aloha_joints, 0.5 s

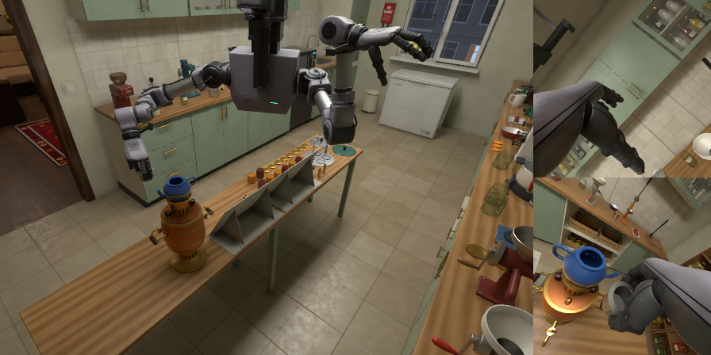R joints -1 67 121 76 -65 -12, 451 -391 488, 1 -1 -100, 76 65 0, 46, tips 15 16 124, 23 78 125, 5 77 125, -12 42 56, -28 39 51. L joints 72 17 118 137 110 164, 511 433 955, 27 67 -69, -50 -51 -69, 96, tips 15 12 123, 26 -105 124, 5 -106 125, -16 -106 122, -40 -102 103. Torso joints 696. Base. Camera 1314 210 1117, -82 -12 -55, -16 99 4
[1.265, 0.299, 2.064, 2.384, 1.912, 2.870, 1.00, 0.015, 0.012, 0.123, 0.026, -0.105, 0.124, 0.005, -0.106, 0.125, -0.016, -0.106, 0.122, -0.040, -0.102, 0.103, -0.018, 1.163, 2.120, 1.329, -1.129, -0.215, 0.48, 0.015, 0.016, 0.124, 0.023, 0.078, 0.125, 0.005, 0.077, 0.125, -0.012, 0.042, 0.056, -0.028, 0.039, 0.051, 0.696, 0.000, 0.000, 0.000]

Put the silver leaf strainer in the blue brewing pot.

[1.265, 0.300, 2.064, 2.384, 1.914, 2.869, 1.00, 0.015, 0.012, 0.123, 0.026, -0.105, 0.124, 0.005, -0.106, 0.125, -0.016, -0.106, 0.122, -0.040, -0.102, 0.103, 0.216, 0.775, 2.252, 1.219, -1.593, -0.250, 0.32, 0.016, 0.027, 0.123, 0.022, 0.072, 0.124, 0.005, 0.071, 0.124, -0.012, 0.042, 0.056, -0.027, 0.039, 0.051, 0.696, 0.000, 0.000, 0.000]
